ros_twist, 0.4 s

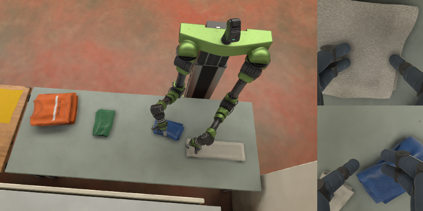R 475 -333 980, 25 -1 -97, -74 -64 -19, 29, tips 0 -24 145, 12 23 146, -12 22 146. L 522 -67 822, 9 0 -100, 3 -100 0, 54, tips 0 36 145, 12 -35 147, -12 -35 146. Base. Camera 961 -328 2599, -40 -3 -91, -10 99 2

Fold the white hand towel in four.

right_twist: {linear: {x: 0.001, y: 0.001, z: 0.000}, angular: {x: 0.00, y: 0.00, z: 0.00}}
right_gripper: {position: 0.030}
right_thumb: {thumb_x: 0.000, thumb_y: 0.000, thumb_z: 0.000}
right_index: {index_x: 0.000, index_y: 0.000, index_z: 0.000}
right_middle: {middle_x: 0.000, middle_y: 0.000, middle_z: 0.000}
left_twist: {linear: {x: 0.000, y: 0.011, z: -0.002}, angular: {x: 0.00, y: 0.00, z: 0.00}}
left_gripper: {position: 0.000}
left_thumb: {thumb_x: 0.000, thumb_y: -0.058, thumb_z: -0.021}
left_index: {index_x: 0.000, index_y: 0.052, index_z: -0.012}
left_middle: {middle_x: 0.000, middle_y: 0.051, middle_z: -0.012}
cmd_vel: {linear: {x: 0.000, y: 0.000}, angular: {z: 0.000}}
